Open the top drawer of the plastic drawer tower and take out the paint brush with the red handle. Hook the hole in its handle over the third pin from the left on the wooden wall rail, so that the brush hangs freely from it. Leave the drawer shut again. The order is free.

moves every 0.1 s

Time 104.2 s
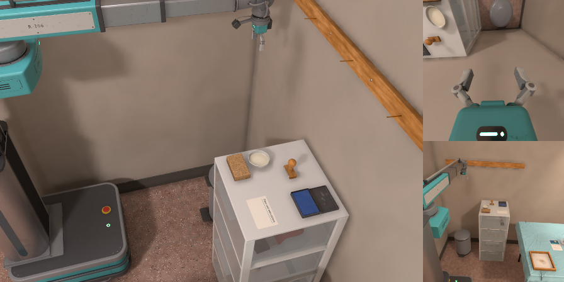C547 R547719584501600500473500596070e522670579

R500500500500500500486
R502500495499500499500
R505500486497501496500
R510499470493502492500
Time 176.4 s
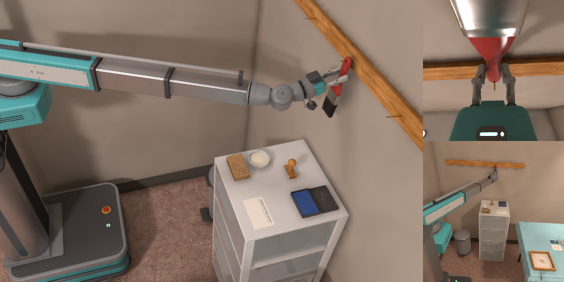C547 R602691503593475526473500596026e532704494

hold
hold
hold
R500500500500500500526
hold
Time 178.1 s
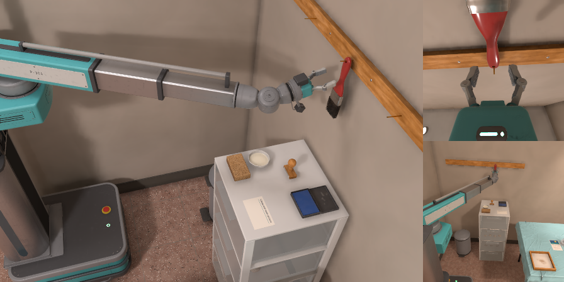C547 R590691499593475526473500596052e522704492

R464499491
R473500493
R483500495
R493500498
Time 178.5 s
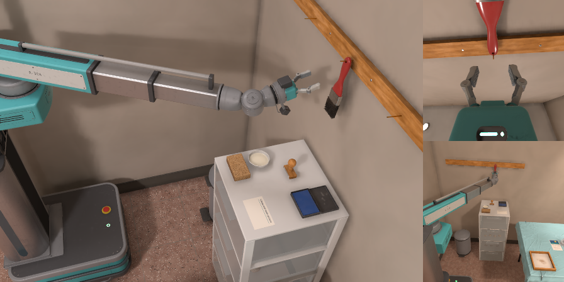C547 R579691496593475526473500596052e510704490

hold
hold
hold
hold
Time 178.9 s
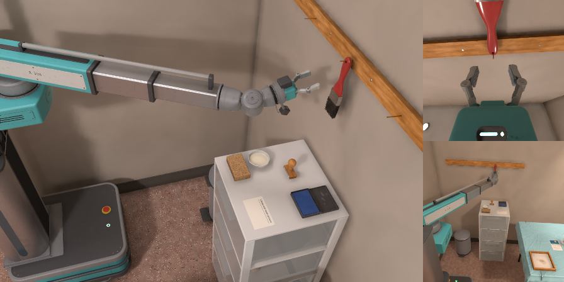C547 R579691496593475526473500596052e509704490

hold
hold
hold
hold
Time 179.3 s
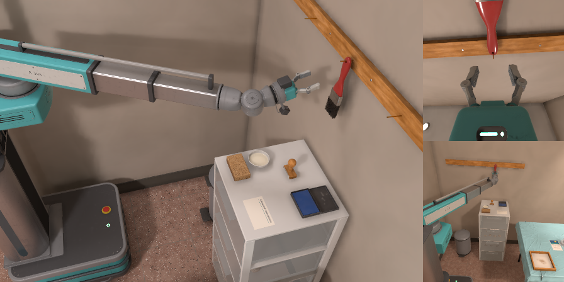C547 R579691496593475526473500596052e509704490

hold
hold
hold
hold
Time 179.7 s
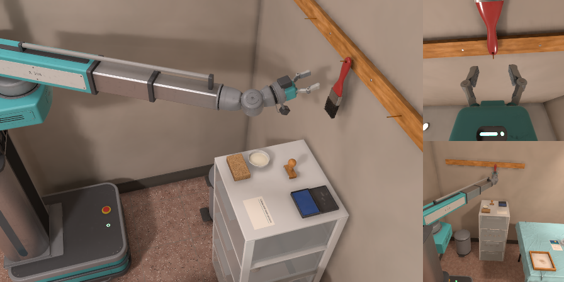C547 R579691496593475526473500596052e509704490

hold
hold
hold
hold
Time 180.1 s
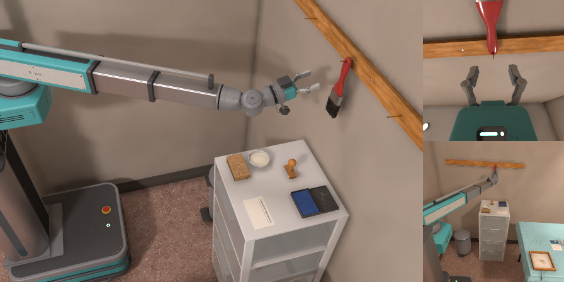C547 R579691496593475526473500596052e509704490

hold
hold
hold
hold
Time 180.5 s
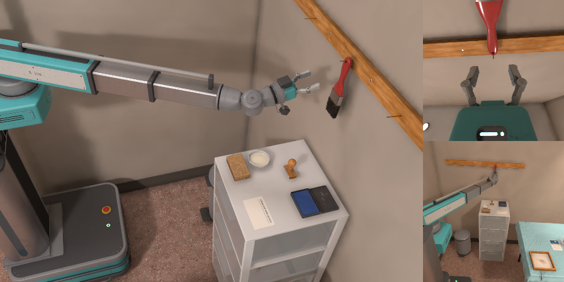C547 R579691496593475526473500596052e509704490

hold
hold
hold
hold
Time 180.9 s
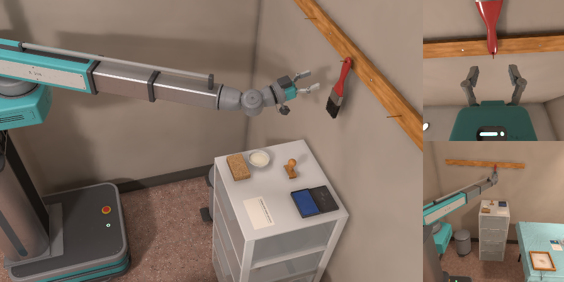C547 R579691496593475526473500596052e509704490

done
